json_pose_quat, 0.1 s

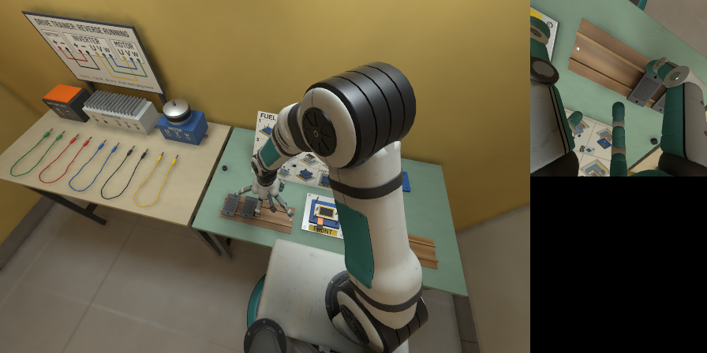R 366 293 123, 0 0 -100, 42 91 0, 144, tips 0 -119 127, 69 -22 147, 69 95 129, 2 -4 136, -68 -22 147. Base. Camera 7 206 909, 50 13 -86, 25 -97 0
{"arm": {"position": [0.366, 0.293, 0.123], "rotation": [0.002, 0.217, 0.976, 0.000], "gripper": 0.144, "thumb": [0.000, -0.119, 0.127], "index": [0.069, -0.022, 0.147], "middle": [0.069, 0.095, 0.129], "ring": [0.002, -0.004, 0.136], "little": [-0.068, -0.022, 0.147]}, "base": [0.000, 0.000, 0.000]}

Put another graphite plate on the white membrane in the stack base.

{"arm": {"position": [0.358, 0.338, 0.107], "rotation": [0.003, 0.122, 0.992, 0.000], "thumb": [0.000, -0.119, 0.128], "index": [0.068, -0.022, 0.147], "ring": [0.002, -0.004, 0.137]}}
